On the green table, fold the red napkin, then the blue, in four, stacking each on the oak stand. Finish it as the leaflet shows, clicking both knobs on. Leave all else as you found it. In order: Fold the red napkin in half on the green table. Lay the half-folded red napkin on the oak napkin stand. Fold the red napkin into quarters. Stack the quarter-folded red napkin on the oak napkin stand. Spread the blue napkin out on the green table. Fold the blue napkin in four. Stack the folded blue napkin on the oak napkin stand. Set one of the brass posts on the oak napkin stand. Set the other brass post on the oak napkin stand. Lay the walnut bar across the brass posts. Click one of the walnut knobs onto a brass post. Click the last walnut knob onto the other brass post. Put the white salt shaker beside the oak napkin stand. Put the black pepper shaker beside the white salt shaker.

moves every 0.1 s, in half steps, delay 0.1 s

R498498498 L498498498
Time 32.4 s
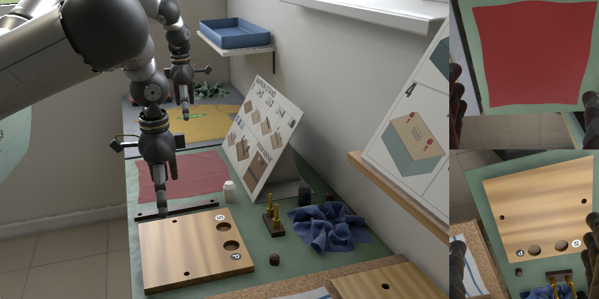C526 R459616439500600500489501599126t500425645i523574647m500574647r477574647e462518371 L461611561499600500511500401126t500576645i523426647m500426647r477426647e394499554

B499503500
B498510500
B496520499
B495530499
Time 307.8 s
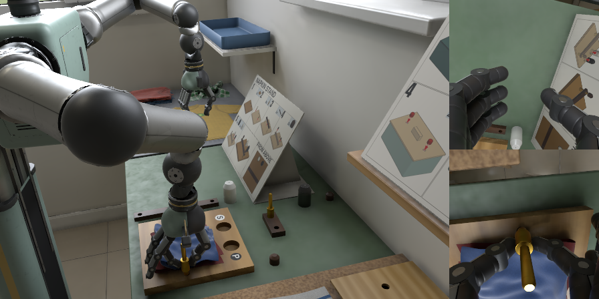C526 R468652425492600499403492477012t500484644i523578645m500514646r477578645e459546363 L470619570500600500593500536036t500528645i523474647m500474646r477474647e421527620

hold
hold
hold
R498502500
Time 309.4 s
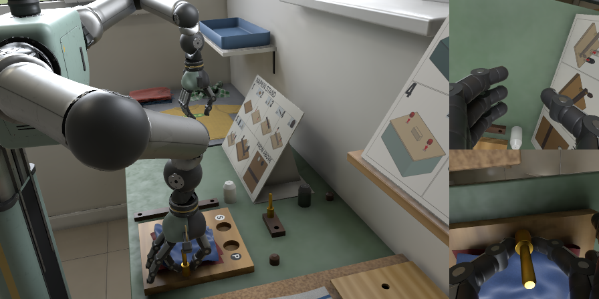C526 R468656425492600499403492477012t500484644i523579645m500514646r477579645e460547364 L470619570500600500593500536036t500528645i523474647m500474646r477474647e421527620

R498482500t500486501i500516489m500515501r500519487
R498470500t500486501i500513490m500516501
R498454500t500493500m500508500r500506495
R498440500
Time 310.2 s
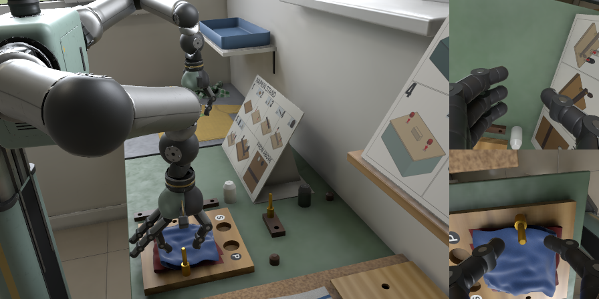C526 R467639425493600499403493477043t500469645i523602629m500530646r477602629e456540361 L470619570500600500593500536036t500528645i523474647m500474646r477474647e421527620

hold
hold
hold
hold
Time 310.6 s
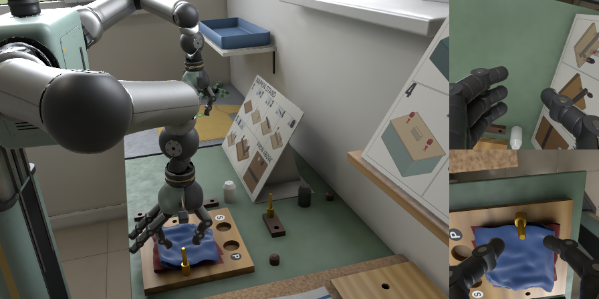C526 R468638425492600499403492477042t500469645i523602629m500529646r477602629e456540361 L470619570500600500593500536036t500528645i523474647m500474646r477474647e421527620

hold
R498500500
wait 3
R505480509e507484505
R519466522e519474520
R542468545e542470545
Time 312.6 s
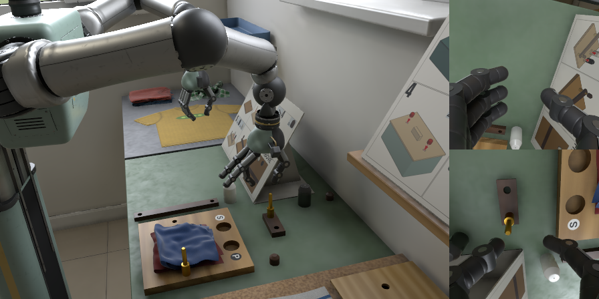C526 R518634476493600498403492477042t500469645i523602629m500529646r477602629e485533420 L470619570500600500593500536036t500528645i523474647m500474646r477474647e421527620

R504592501
R497572494
R497548494
R497524496
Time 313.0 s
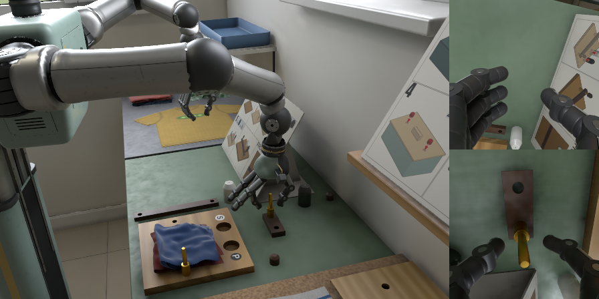C526 R520653478493600498403493477042t500469645i523602629m500529646r477602629e486546427 L470619570500600500593500536036t500528645i523474647m500474646r477474647e421527620

hold
hold
hold
hold
hold
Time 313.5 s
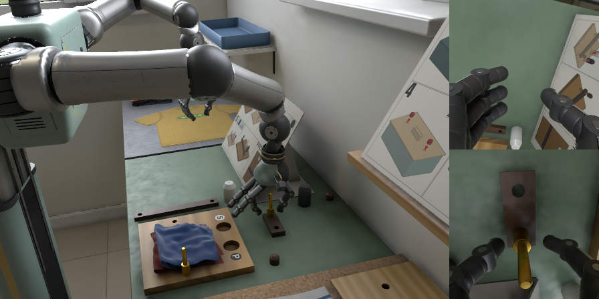C526 R520657478493600498403493477042t500469645i523602629m500529646r477602629e486548428 L470619570500600499593500536036t500528645i523474647m500474646r477474647e421527620

hold
R499498496
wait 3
R500500498t500503500m500497500
R502500498t500507500m500493500
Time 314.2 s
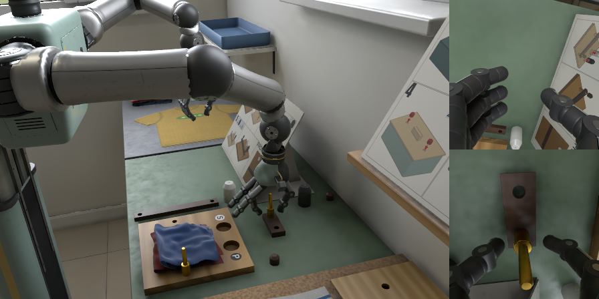C526 R521657478494600498403493477042t500469645i523602629m500529646r477602629e486548427 L470619570500600499593500536036t500528645i523474647m500474646r477474647e421527620

Rt500510500m500491500
Rt500511500m500489500
Rt500512500m500489500
Rt500505499i500499501m500492498r500499501
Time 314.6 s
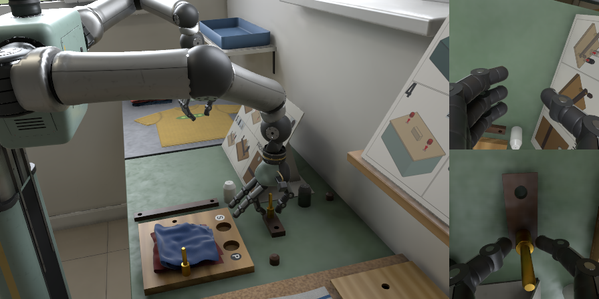C526 R521657478493600498403493477022t500479645i523602629m500518647r477602629e486548428 L470619570500600499593500536036t500528645i523474647m500474646r477474647e421527620

Rt500501500i500501500m500500501r500500499
Rt500505498i500499501m500492497r500499501
Rt500514495i500496504m500480492r500495504
Rt500520491i500493506m500470484r500494505
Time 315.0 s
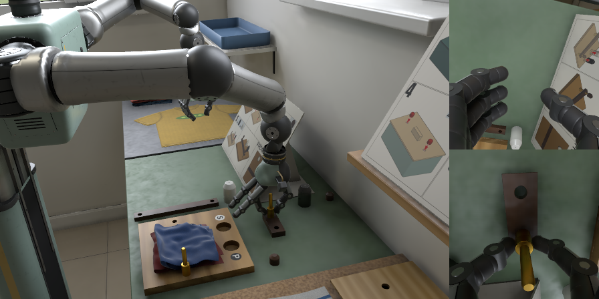C526 R521657478493600498403493477015t500482645i523601630m500515646r477602630e486548428 L470619570500600499593500536036t500528645i523474647m500474646r477474647e421527620

Rt500520491i500493506m500471484r500494505
Rt500520491i500493505m500470484r500494505
R497494496i500494505m500471484r500493505
R497476496i500496503r500493505
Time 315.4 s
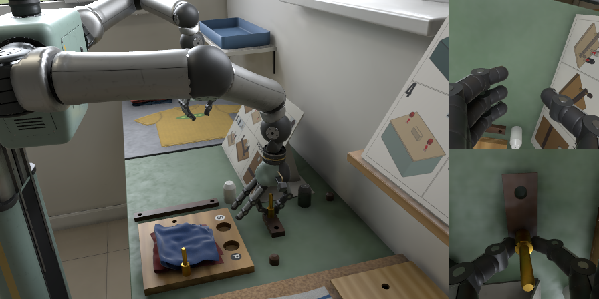C526 R521657478493600498403493477012t500484644i523592638m500514646r477594636e486548428 L470619570500600499593500536036t500528645i523474647m500474646r477474647e421527620

R498452498r500493504
R498428498r500493504
R492412497
R467412498i500499501r500494503
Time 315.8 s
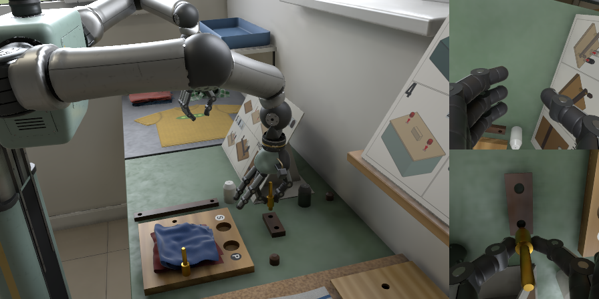C526 R521646478494600498403494477012t500484644i523590640m500514646r477586641e486543425 L470619570500600499593500536036t500528645i523474647m500474646r477474647e421527620

R435428496
R409464496r500495502
R393494496e496494466
R387516497e496488484
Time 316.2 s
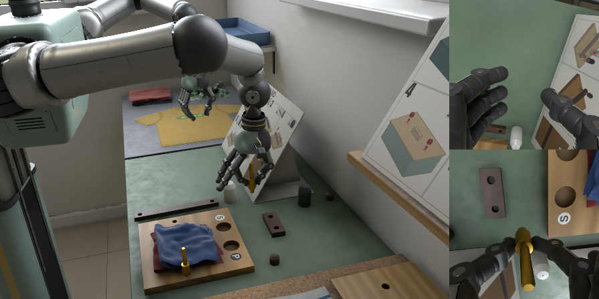C526 R506634478494600498403494477012t500484644i523589640m500514646r477580644e485534417 L470619570500600499593500536036t500528645i523474647m500474646r477474647e421527620

R389520496e497492494
R385520499
R387520499
R389522496
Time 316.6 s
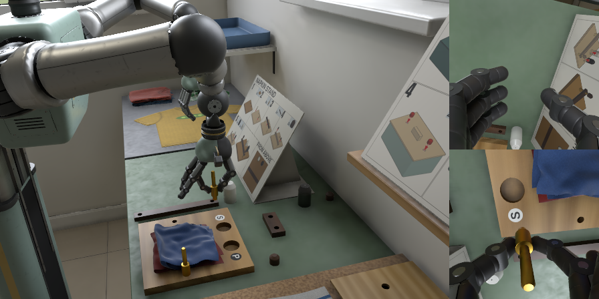C526 R481638478494600498403494477012t500484644i523589640m500514646r477579644e484533414 L470619570500600499593500536036t500528645i523474647m500474646r477474647e421527620

R391522496
R407522498e505522524
R425524498e505518526
R453528498e504526518
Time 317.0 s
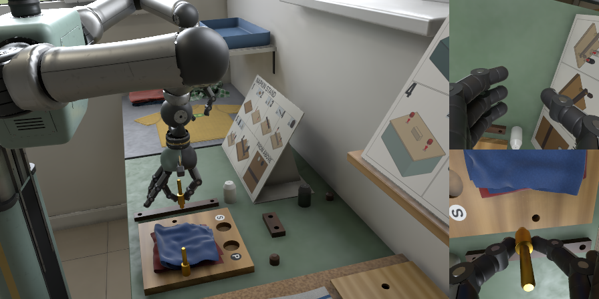C526 R460644478494600499403494477012t500484644i523589640m500514646r477579644e485538417 L470619570500600499593500536036t500528645i523474647m500474646r477474647e421527620

R479528497e503524508
R494518497
hold
hold
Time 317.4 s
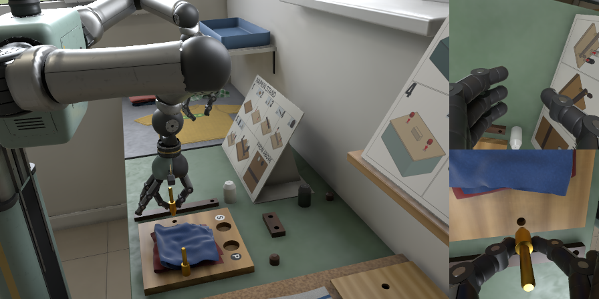C526 R456648478494600498403493477012t500484644i523589640m500514646r477579644e486543420 L470619570500600499593500536036t500528645i523474647m500474646r477474647e421527620

hold
R499500496
R501504494
R501506492500500502500
R501508492
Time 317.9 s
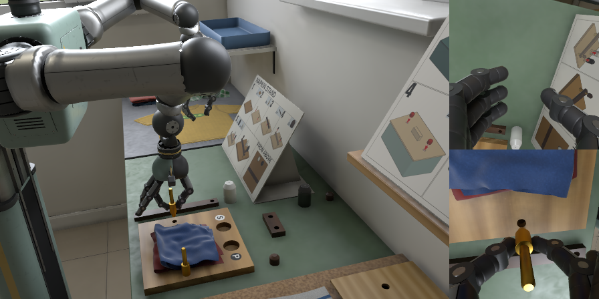C526 R456649477493600498403493477012t500484644i523589640m500514646r477579644e486543419 L470619570500600499593500536036t500528645i523474647m500474646r477474647e421527620

R499508492
R499508494502500500500
R499506496
R497508496
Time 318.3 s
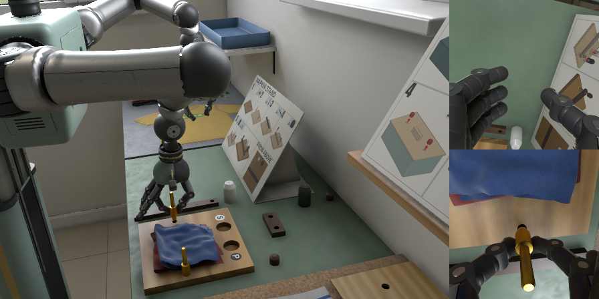C526 R456651476493600499403493477012t500484644i523589640m500514646r477579644e486545418 L470619570500600499593500536036t500528645i523474647m500474646r477474647e421527620

R497508496
R498508498
R500510498
R500510498
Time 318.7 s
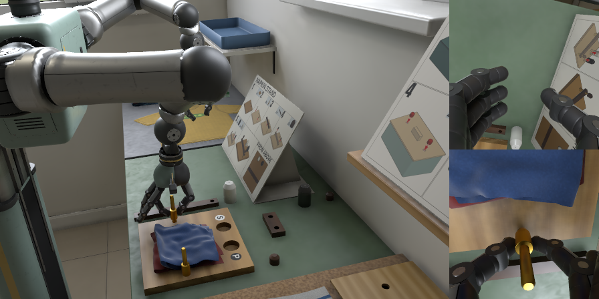C526 R456653476492600499403493477012t500484644i523589640m500514646r477579644e486546417 L470619570500600499593500536036t500528645i523474647m500474646r477474647e421527620

R498508498
R498508498
R498506498
hold
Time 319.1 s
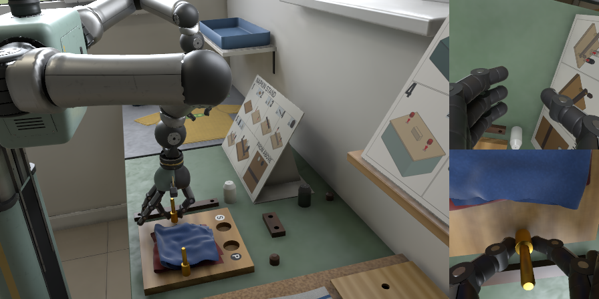C526 R456656476493600499403493477012t500484644i523589640m500514646r477579644e486548418 L470619570500600499593500536036t500528645i523474647m500474646r477474647e421527620

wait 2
Rt500510496m500484493
Rt500501500m500499500
R498496498t500499500m500501500
R498494498
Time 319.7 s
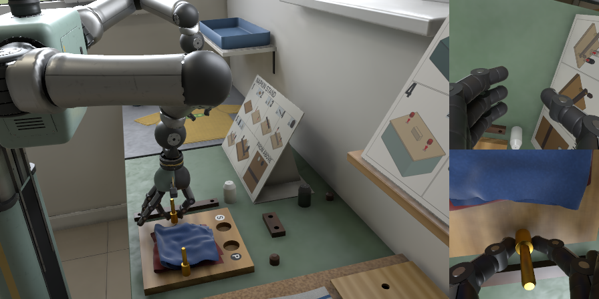C526 R456656476493600499403493477015t500483645i523589640m500515647r477579644e486548418 L470619570500600499593500536036t500528645i523474647m500474646r477474647e421527620

R498484498t500499499m500500499
R500470498
R499452496t500495500i500501499m500504500r500502499
R498440498t500491500i500507495m500509500r500512494
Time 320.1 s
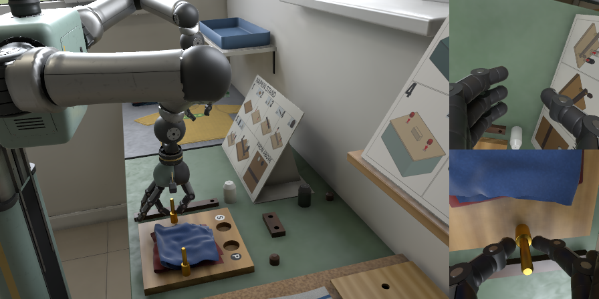C526 R456651476493600499403493477017t500481644i523589640m500516646r477579644e486546417 L470619570500600499593500536036t500528645i523474647m500474646r477474647e421527620

R498436498t500488501i500508494m500512501r500514492
R498444498i500508494r500514492
R498466498t500495500i500507494r500513491
R498488498i500507494r500510493
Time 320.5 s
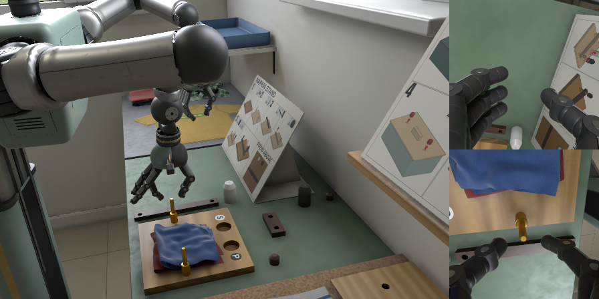C526 R456639476493600499403493477039t500471645i523595635m500527647r477595636e485537415 L470619570500600499593500536036t500528645i523474647m500474646r477474647e421527620

Rt500499500i500507494
Ri500504496r500503497
Ri500503497
hold
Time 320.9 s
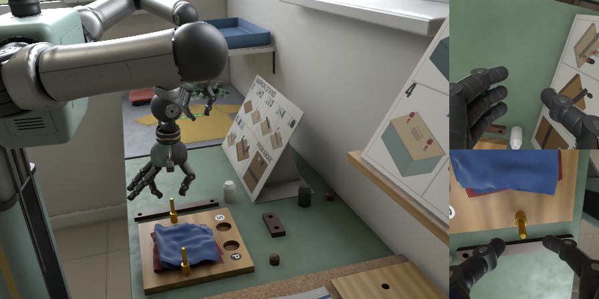C526 R456638476493600499403493477041t500470645i523601631m500528647r477601630e485536415 L470619570500600499593500536036t500528645i523474647m500474646r477474647e421527620

R503496490e497492492 L494502487500494500500t500503500i500497500m500497500r500497500
R511492478e495486474 L485512466500482500500t500505500i500495500m500495500r500495500
R519488463500500498500 L478520440498470500500
R524484452 L471528419498460500500
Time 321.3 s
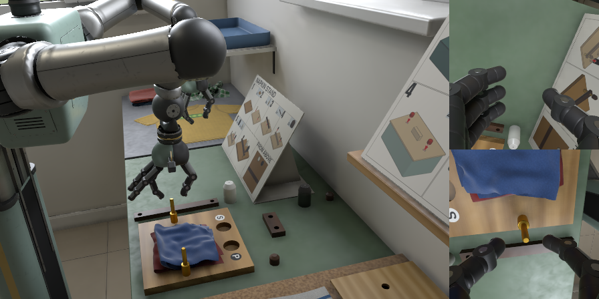C526 R458637473493600499403493477041t500470645i523602629m500528647r477602629e484535412 L468621566500600499590500544042t500531645i523471647m500471647r477471647e423527619

R531480443500500498500 L465534404498452502500
R538476435502500498500 L462540396496446503500e575512454
R541474428501500496500 L462540394496442501500e579514443
R541474426 L458540393496442501500e584520431
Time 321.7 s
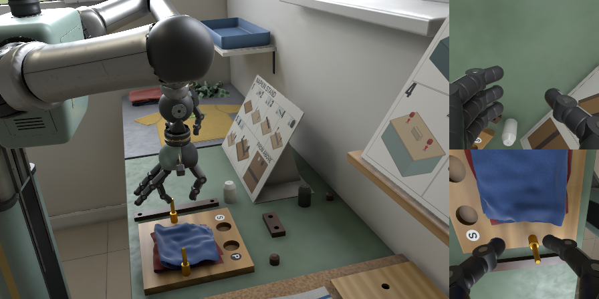C526 R465633461495600500403495477041t500470645i523602629m500528647r477602629e480531398 L461629545499600498568502574045t500533645i523469647m500469647r477469647e436529611

R541474426500500498500 L458540393494442503500
R543474426499500496500 L460540394494442503500
R543472426 L460542392496442501500
R543472426499500496500e452492440 L458542393496442501500
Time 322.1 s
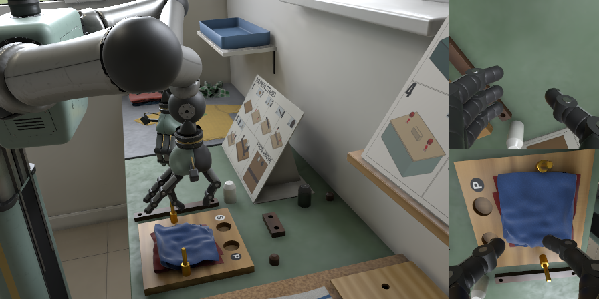C526 R475627444497600500403497477041t500470645i523602629m500528647r477602629e470529379 L453638522500600495530505595046t500533645i523469647m500469647r477469647e455535594

R541474428e453488446 L458542395496440503500
R538476435499500496500e456482459 L460544398494436503500
R533478443e464482468 L464552414496446501500
R528480454e473490475 L474560441498470500500
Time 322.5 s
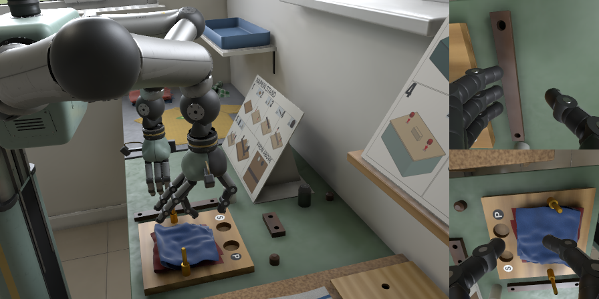C526 R483622429499600500403499477041t500470645i523602629m500528647r477602629e459526367 L444648499501600493486507599046t500533645i523469647m500469647r477469647e468546569

R521484463e479498481 L486560468498488500500
R516488472498500498500 L495550491
R510490485 L498530500498500498500
R503494496500502498500 L499512504
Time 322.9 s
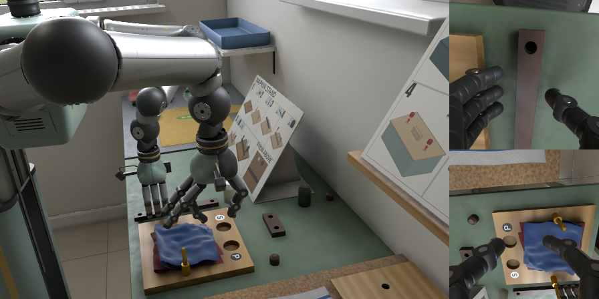C526 R488619421500600500403500477041t500470645i523602629m500528647r477602629e453525362 L442660493502600493477507597046t500533645i523469647m500469647r477469647e470558557

hold
R496498501
hold
hold
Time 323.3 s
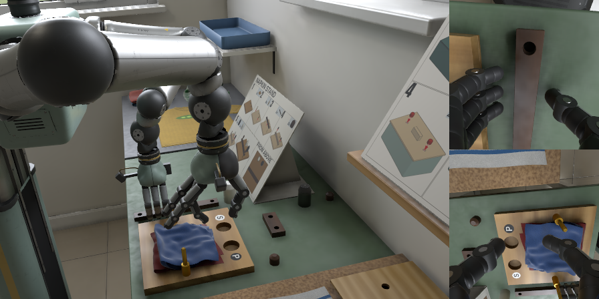C526 R488619421500600500403500477041t500470645i523602629m500528647r477602629e453525362 L442661493502600492477508597046t500533645i523469647m500469647r477469647e470559558

hold
R499498506 L498500502
R497498506
hold
hold
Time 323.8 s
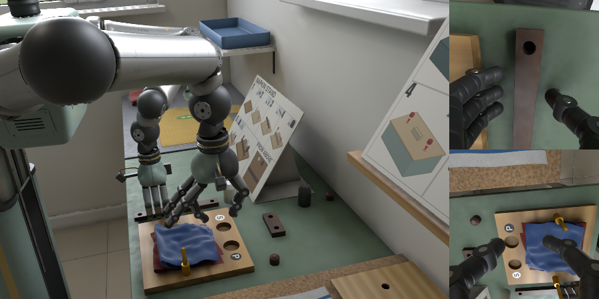C526 R488619421500600500403500477041t500470645i523602629m500528647r477602629e453525362 L442661493502600492477508597046t500533645i523469647m500469647r477469647e470559558

L496504503500498500500t500499500i500501500m500501500r500501500
R498498502 L494508503500496500500t500495500i500505500m500504500r500505500
Lt500492500i500508500m500508500r500508500
Lt500489500i500511500m500510500r500511500
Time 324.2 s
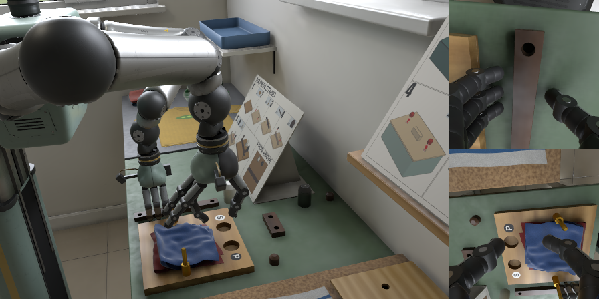C526 R488619421500600500403500477041t500470645i523602629m500528647r477602629e453525362 L442662493502600493476508597044t500532645i523470647m500470647r477471647e470560558

Lt500488500i500511500m500511500r500511500
Lt500492498i500504499m500504499r500504499
Lt500481493i500510497m500509497r500510497
Lt500472486i500515494m500514495r500515494
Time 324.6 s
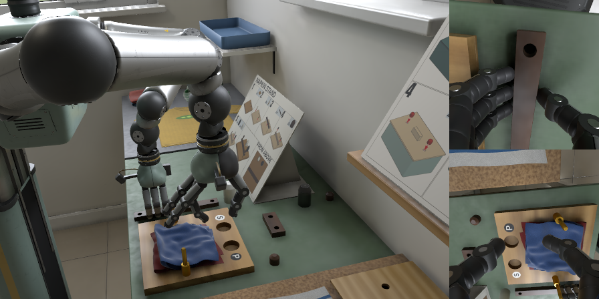C526 R488619421500600500403500477041t500470645i523602629m500528647r477602629e453525362 L441662493502600493476507597024t500522645i523481647m500481647r477481647e470560558

Lt500471486i500517494m500516495r500517494
Lr500517494
L498496500
L498474500e504476499
L498448500m500515494e506456501
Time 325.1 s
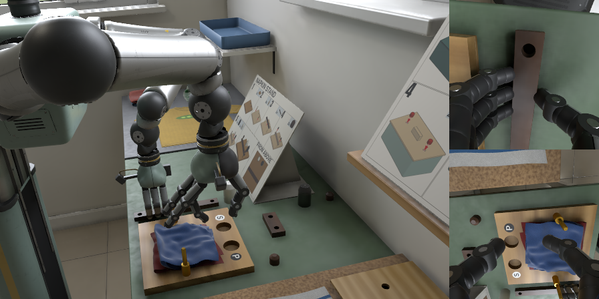C526 R488619421500600500403500477041t500470645i523602629m500528647r477602629e453525362 L442662493502600493476508597020t500519644i523482646m500482646r477482646e470560558

L498422500e504438499
L499408496500502500500
L504410481500516500500
L508426467500536500500
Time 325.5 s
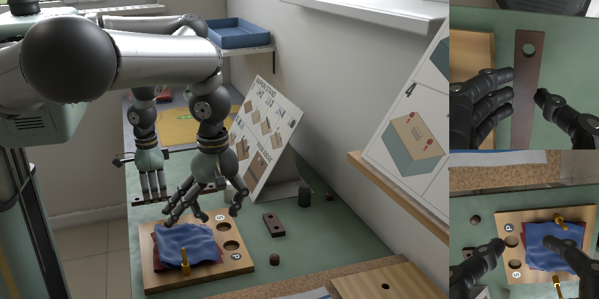C526 R488619421500600500403500477041t500470645i523602629m500528647r477602629e453525362 L442647492502600492476508597020t500519644i523482646m500482646r477482646e471548558

L511448460500558500500
L511468460502574500500
L513478458500580500500e500474466
L514482454500584500500e498472458
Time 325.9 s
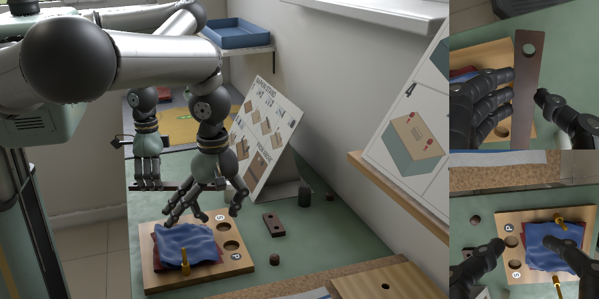C526 R488619421500600500403500477041t500470645i523602629m500528647r477602629e453525362 L444635484499600492516508598020t500519644i523482646m500482646r477482646e471539553

L514486450500584500500
L514486450498584498500
L512490456498582498500
L511494460500580498500
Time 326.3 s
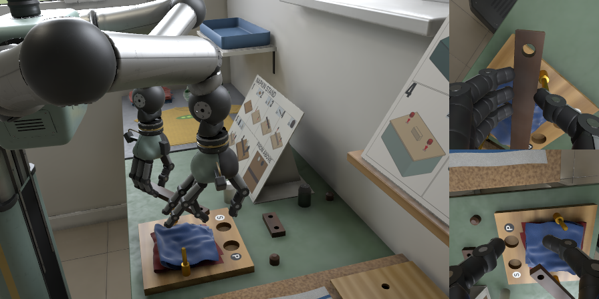C526 R489619421500600500403500477041t500470645i523602629m500528647r477602629e453525362 L448632473494600494571508570020t500519644i523482646m500482646r477482646e471533543

L509496462500568500500
L508498467500548500500
L507512475498526498500
L502522486498508498500e499510480
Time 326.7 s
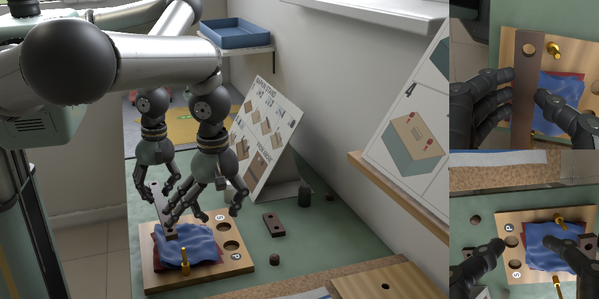C526 R488619421500600500403500477041t500470645i523602629m500528647r477602629e453525362 L450631465492600498596508528020t500519644i523482646m500482646r477482646e469531533

L501516496e498506486
L498504500500500500500
hold
L498498502
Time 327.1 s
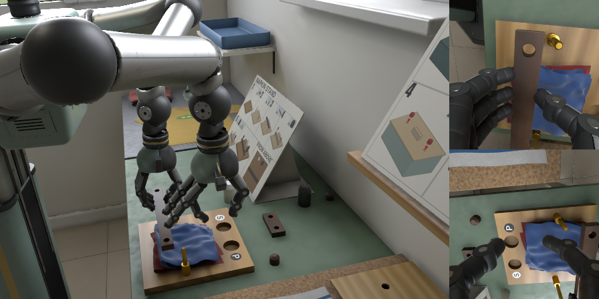C526 R488619421500600500403500477041t500470645i523602629m500528647r477602629e453525362 L451635463492600498597508524020t500519644i523482646m500482646r477482646e469532530

L503500504
L517504508498500500500
L534510512
L536514511498500502500
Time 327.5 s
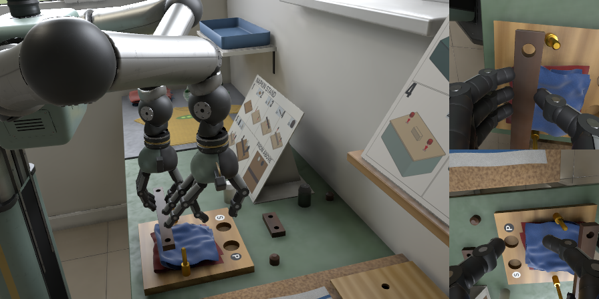C526 R488619421500600500403500477041t500470645i523602629m500528647r477602629e453525362 L453635463492600497597508524020t500519644i523482646m500482646r477482646e470532531

L529516508
L515510506
hold
hold
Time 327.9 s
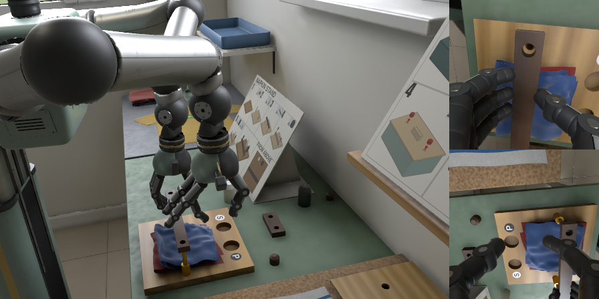C526 R489619422500600500403500477041t500470645i523602629m500528647r477602629e453525362 L459638465491600497597510524020t500519644i523482646m500482646r477482646e470534533

hold
hold
L498502500
L498506500
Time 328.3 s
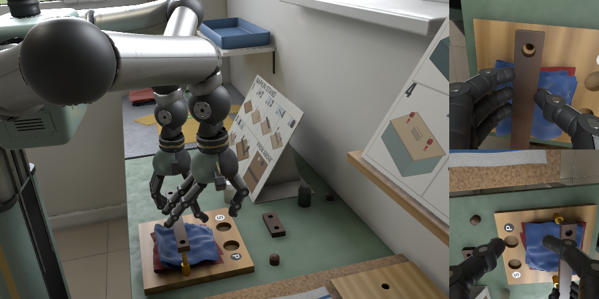C526 R488619421500600500403500477041t500470645i523602629m500528647r477602629e453525362 L459638465491600497597510524020t500519644i523482646m500482646r477482646e470534533

L498508502
L498508502
L498508502
L498508502
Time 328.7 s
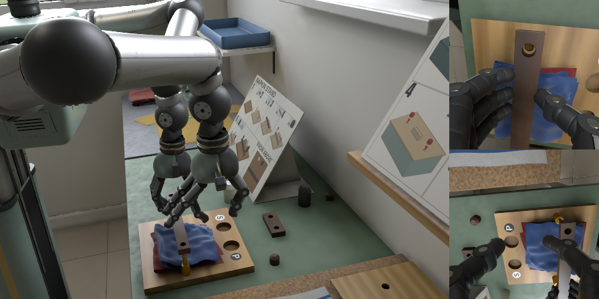C526 R488619421500600500403500477041t500470645i523602629m500528647r477602629e453525362 L459640465491600497597510524020t500519644i523482646m500482646r477482646e470535533

L498508502
L496508501
L496510501
L498510500
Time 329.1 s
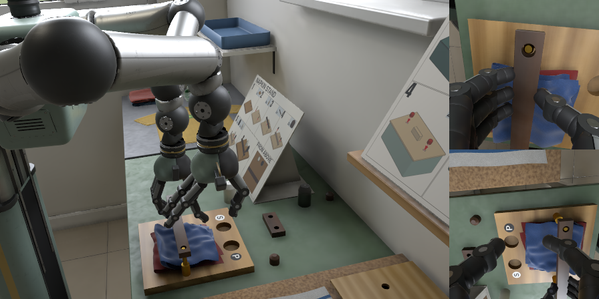C526 R488619421500600500403500477041t500470645i523602629m500528647r477602629e453525362 L459642465491600497597510524020t500519644i523482646m500482646r477482646e470537532

L498508502
L498508502
L498508502
L498508500
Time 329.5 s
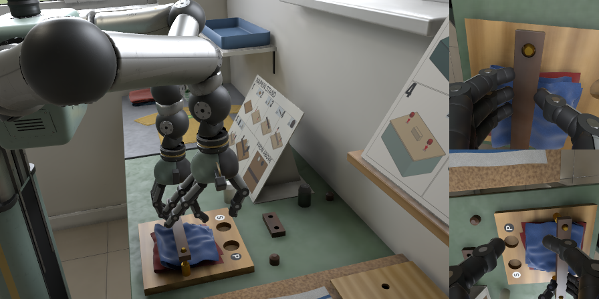C526 R488619421500600500403500477041t500470645i523602629m500528647r477602629e453525362 L459645465491600497597510524020t500519644i523482646m500482646r477482646e471538532

L498508502
L498510502
L498510502
L498508500t500473487r500517493
